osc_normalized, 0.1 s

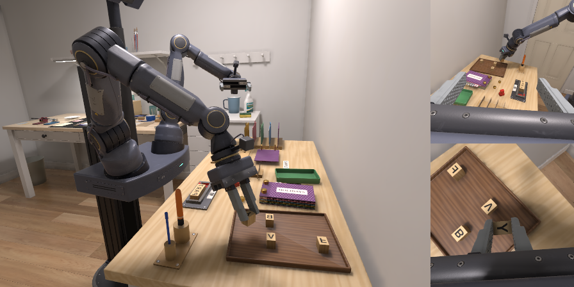R 593 -340 861, 45 -23 -86, -44 -90 0, 27. L 387 227 1102, 37 -92 -16, -93 -38 4, 110. Base. Camera 719 -820 1172, -37 88 -28, 93 38 -4

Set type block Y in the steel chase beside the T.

[-0.050, 0.088, 0.006, -0.003, 0.000, 0.182, 0.58, 0.000, 0.000, 0.000, 0.000, 0.000, 0.000, -1.00, 0.000, 0.000, 0.000]
